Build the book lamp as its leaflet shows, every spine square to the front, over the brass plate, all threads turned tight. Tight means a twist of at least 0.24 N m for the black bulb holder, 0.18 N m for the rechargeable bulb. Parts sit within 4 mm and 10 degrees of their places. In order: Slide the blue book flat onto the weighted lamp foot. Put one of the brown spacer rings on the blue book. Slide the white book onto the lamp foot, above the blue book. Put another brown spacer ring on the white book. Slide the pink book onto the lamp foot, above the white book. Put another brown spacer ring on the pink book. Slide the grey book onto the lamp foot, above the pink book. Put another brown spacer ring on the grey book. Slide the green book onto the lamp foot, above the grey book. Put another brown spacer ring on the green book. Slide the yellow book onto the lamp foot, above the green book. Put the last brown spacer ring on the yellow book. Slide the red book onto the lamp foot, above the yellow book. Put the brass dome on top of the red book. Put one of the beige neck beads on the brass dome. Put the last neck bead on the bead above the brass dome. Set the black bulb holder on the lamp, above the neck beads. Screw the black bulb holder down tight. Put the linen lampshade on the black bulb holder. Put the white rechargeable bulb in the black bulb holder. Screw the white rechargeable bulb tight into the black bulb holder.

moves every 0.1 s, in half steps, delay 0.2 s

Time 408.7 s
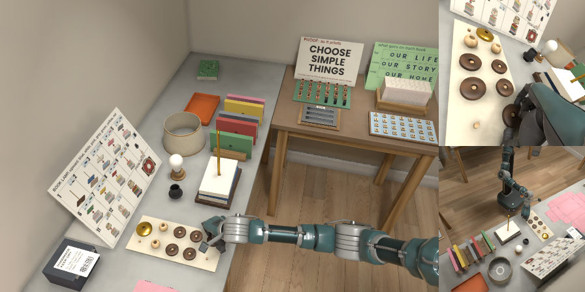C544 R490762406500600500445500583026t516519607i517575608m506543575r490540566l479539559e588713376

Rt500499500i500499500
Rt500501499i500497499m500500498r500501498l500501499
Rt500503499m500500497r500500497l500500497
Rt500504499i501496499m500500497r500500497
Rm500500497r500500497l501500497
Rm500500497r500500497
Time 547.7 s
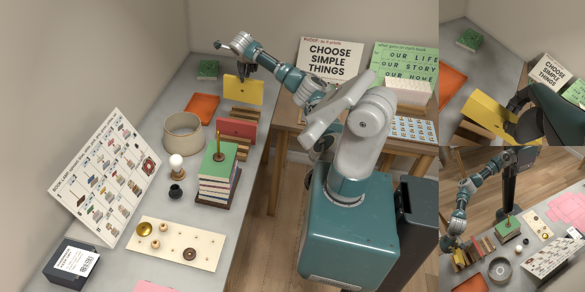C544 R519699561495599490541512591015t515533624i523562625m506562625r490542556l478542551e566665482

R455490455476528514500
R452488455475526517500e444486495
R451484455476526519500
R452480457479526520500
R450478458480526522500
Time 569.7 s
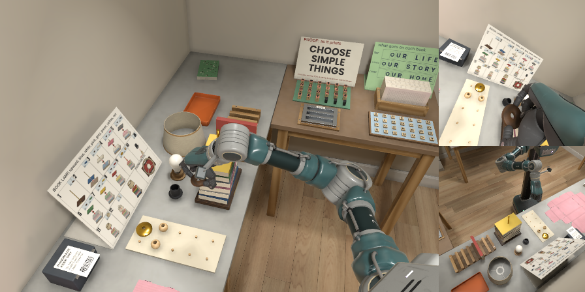C544 R481685410500600500419500559023t517520607i517573608m507545565r490542558l478541552e578671394

B510463500
R500498496 B511459500
B513455500
B513452500
B513451500
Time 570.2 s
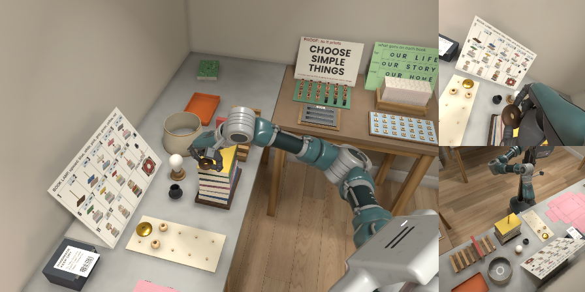C544 R487685428500600500419500559023t517520607i517573608m507545565r490542558l478541552e583671414

B513451500
B514451500
B513453500
B512456500
B511460500
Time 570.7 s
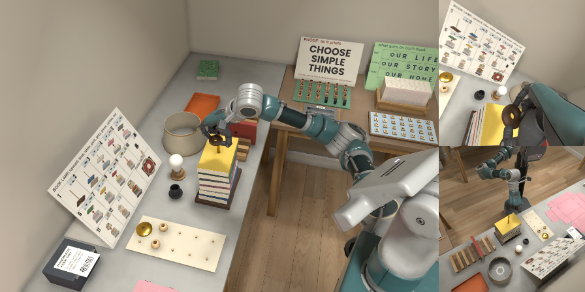C544 R494685454500600500419500559023t517520607i517573608m507545565r490542558l478541552e590671439

B510465500
B508471500
B506478500
B504484500
B502491500
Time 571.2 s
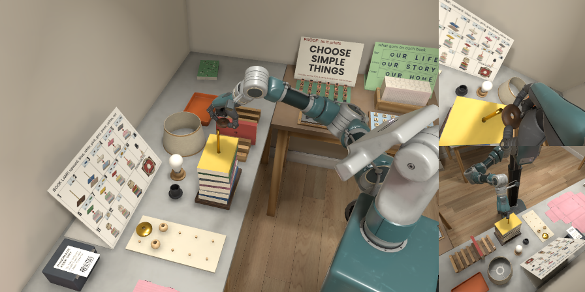C544 R499685473500600500419500559023t517520607i517573608m507545565r490542558l478541552e595671457

hold
hold
hold
hold
hold
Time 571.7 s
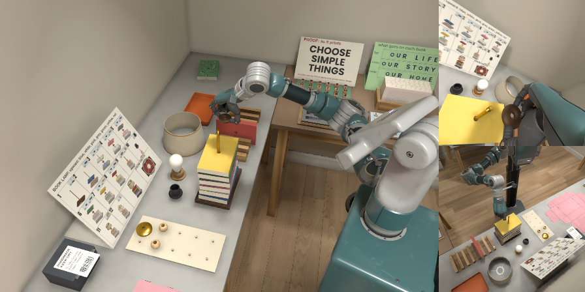C544 R500685475500600500419500559023t517520607i517573608m507545565r490542558l478541552e596671459

hold
hold
hold
R491500482
R482502469
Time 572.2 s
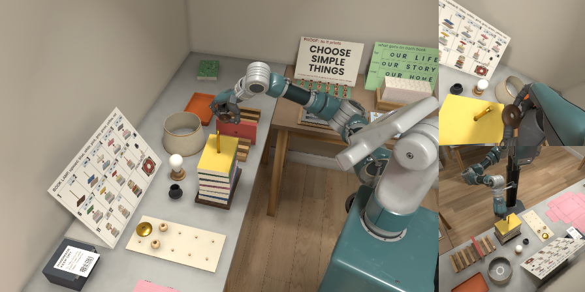C544 R500685476500600500419500559023t517520607i517573608m507545565r490542558l478541552e596671459

R477504458
R477504460
R484510472
R488516486
R496516496
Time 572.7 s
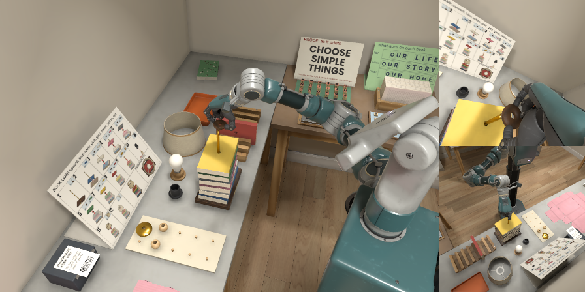C544 R495686468500600500419500559023t517520607i517573608m507545565r490542558l478541552e591673459

R499510498
R500506500
R499504498
R499506498
R501506497
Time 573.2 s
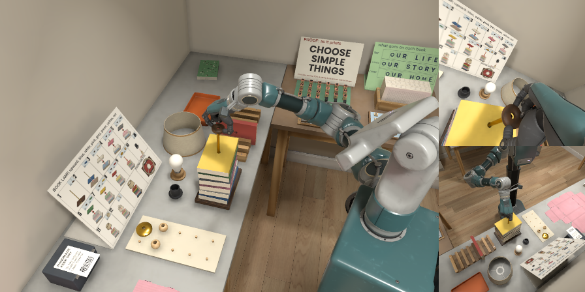C544 R494690468500600500419500559023t517520607i517573608m507545565r490542558l478541552e591674458

R503504496
hold
hold
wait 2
R501504497494500505500
R501512497486500512500
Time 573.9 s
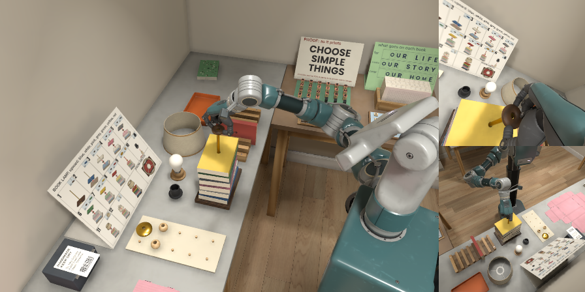C544 R494691468500600500419500559023t517520607i517573608m507545565r490542558l478541552e591674458

R502514499477500516500
R502516499472500521500
R502522499469500522500
R503534496469500522500
R501550497474500520500
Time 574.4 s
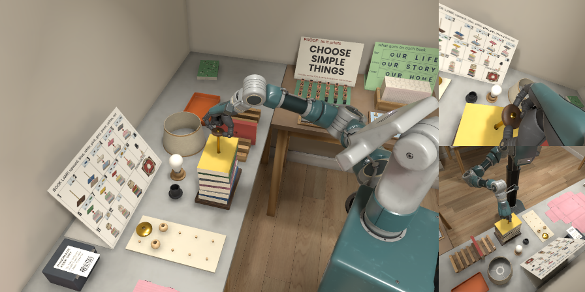C544 R494694468487598482419500559023t517520607i517573608m507545565r490542558l478541552e599677457

R501562497480500514500
R501566497
R501562497497500504500
R500548496
R500534496
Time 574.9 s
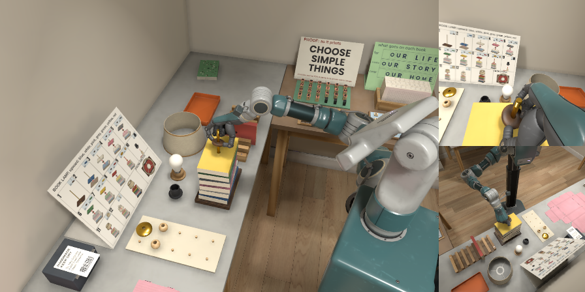C544 R494708467475591466419500559023t517520607i517573608m507545565r490542558l478541552e606682454

R501516497t500505498i500496499r500501499
R501506497
hold
hold
R501498497t500502500i500498500
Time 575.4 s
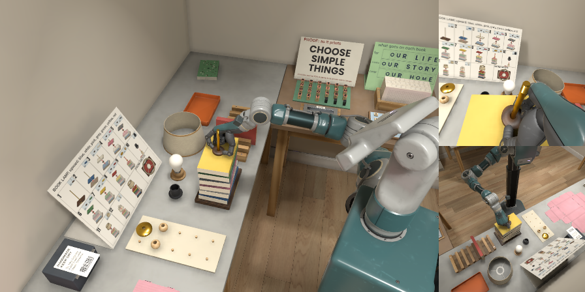C544 R494715467475591466419500559023t517521606i517572608m507545565r490542557l478541552e607683454

R501496497t500500501i500499500
Rt500499500i500501500
Rt500498500i500502500
Rt499497500i500503500
Rt499496500i500504499m500500501r500500501l500500501
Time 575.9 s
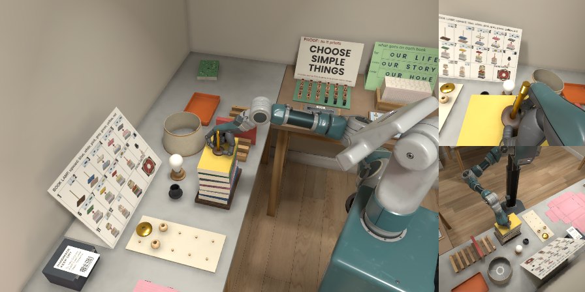C544 R494715467475591466419500559024t517520607i516574608m507545565r490542557l478541552e607683454

Rt499495502i499505502m500499505r500500503l500499504
Rt499497502m500499507r500500504
Rr500500504l500500502
R503490501m499500504r500497504l500500502
R508478507r500498504
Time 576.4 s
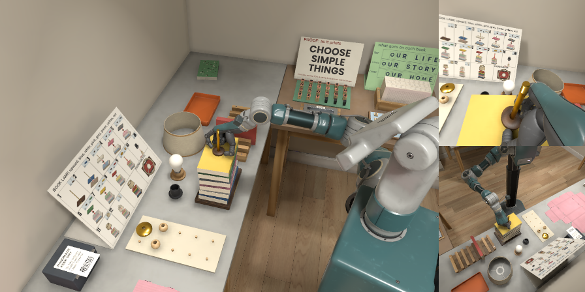C544 R494714467475591466419500559032t516514609i516580610m507544571r490542561l478540556e607683454

R517464521m500500502r500499503
R529456535503500501500r500500502l500500502
R530450545505500502500
R526448552510502502500l501500501
R518456549511504504500l501499501
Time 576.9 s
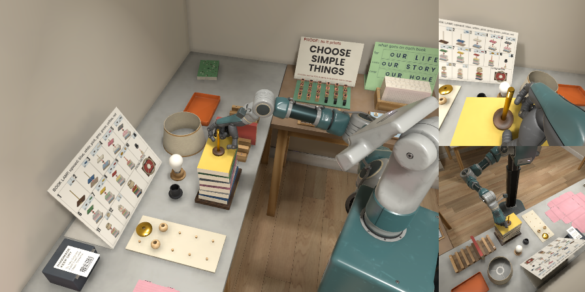C544 R498707473475591467419499559032t516514609i515580610m506544574r490540566l478540558e610678455

R511472544510508502500e506482504
R505486531
R502494513503504501500
hold
hold
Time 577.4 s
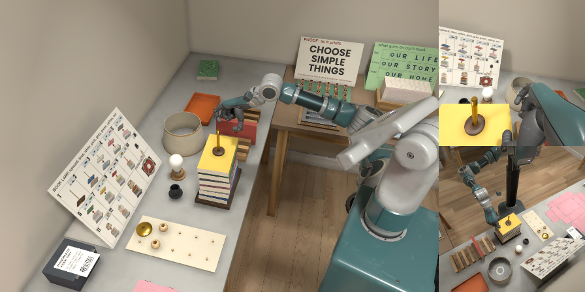C544 R501699485472592474422494562032t516514609i515580610m506544574r490540566l479539559e611675456

hold
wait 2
Rt500498503i500503504m500500504
Rt501492511i502511512m499502521
Rt501483514i504519514m498523542
Rt498479509i506519508m499555543
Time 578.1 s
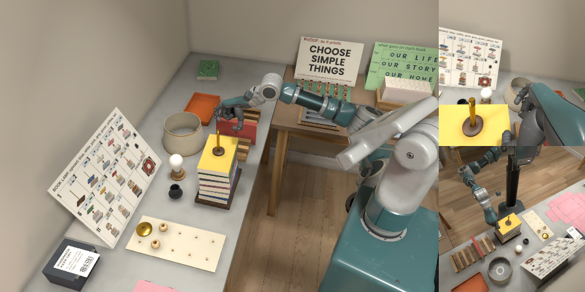C544 R501699485471592475422493563038t516511614i516586617m506543582r490540566l479539559e611675456

Rt500484504i506512502m501552526
Rt500491500m502536507
Rt500496500i502501500m501516500
hold
hold
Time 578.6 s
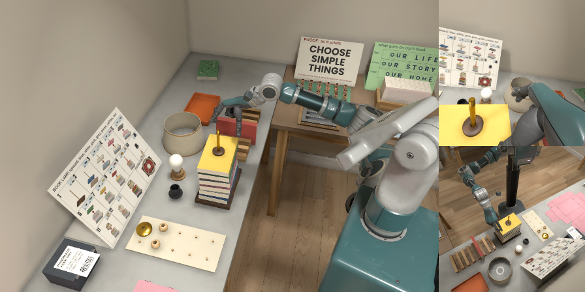C544 R501699485471592475422493563096t516488623i523605625m506604626r490540566l479539559e611675456

hold
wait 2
B498497502
B494490507
B489482512
B485473517
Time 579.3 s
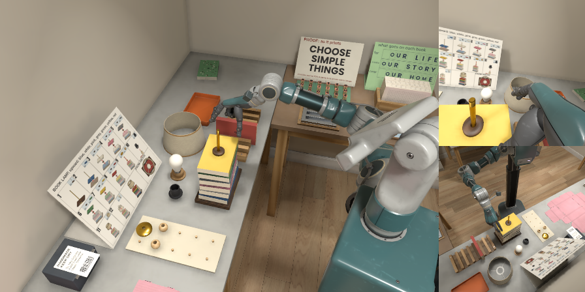C544 R501699485472592475422493562096t515488623i523606624m506606626r490540566l479539559e612675457

B482467521
B479461525
B476457528
B475453530
B474452531
